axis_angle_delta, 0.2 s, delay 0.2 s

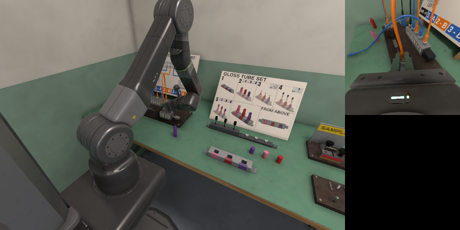R 550 114 103, 28 87 -41, 95 -30 0, 10. Base. Camera -140 -344 562, 72 43 -54, 50 -87 -2

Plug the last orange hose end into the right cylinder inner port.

position: -0.2 0.4 -0.2; rotation: -0.81 0.55 0.18 0.7; gripper: 0.0
base: 0.0 0.0 0.0
